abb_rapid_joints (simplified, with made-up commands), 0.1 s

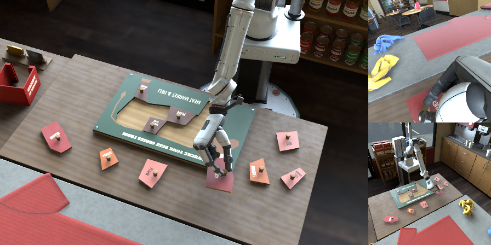R joints 13 36 108 -16 -26 84, 801 -79 98, 55 50 -67, 67 -75 -2, 3, tips 21 48 176, 23 81 178, 9 64 89, -15 61 79, -31 59 72. Torso joints 517. Base. Camera 1728 -87 1487, -62 -9 -78, -15 99 1
MoveAbsJ [13.2,36.1,107.8,-16.2,-25.7,84.4], v10, fine, tool0;
g_MoveTo 2.9;
Set_thumb [20.8,48.5,176.4];
Set_index [22.6,81.1,178.4];
Set_middle [9.3,64.3,89.2];
Set_ring [-14.5,60.7,79.3];
Set_little [-31.1,59.4,72.0];
Set_torso [516.8];
Set_base [0.0,0.0,0.0];

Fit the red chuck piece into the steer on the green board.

MoveAbsJ [11.7,34.8,110.5,0.3,-26.6,72.9], v800, fine, tool0;
g_MoveTo 0.0;
Set_thumb [22.4,63.3,171.8];
Set_index [24.7,67.4,173.4];
Set_middle [9.2,63.8,89.3];
Set_ring [-14.5,60.5,79.3];
Set_little [-30.3,59.0,72.4];
